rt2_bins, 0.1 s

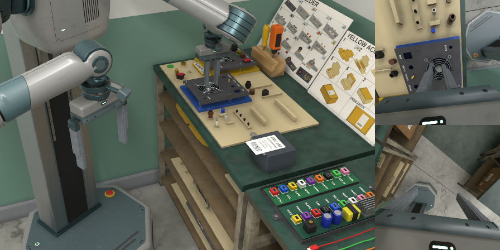R 467 -232 300, 0 0 -100, 0 -100 0, 128. L 230 542 81, 0 0 -100, -47 -88 0, 30. Base. Camera 1230 -819 1027, -52 63 -57, 77 64 1

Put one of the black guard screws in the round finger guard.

0 128 128 128 128 128 128 0 147 124 126 128 129 128 213 128 128 128
